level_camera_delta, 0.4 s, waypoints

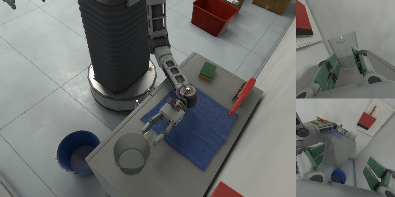R -434 481 758, 67 37 -65, -65 -14 -75, 112. L 68 677 285, -67 4 -75, -75 0 67, 47. Camera 1563, 7 83 55, 100 -8 0

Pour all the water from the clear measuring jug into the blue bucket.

R500500500500500500500 L485504484500499500500
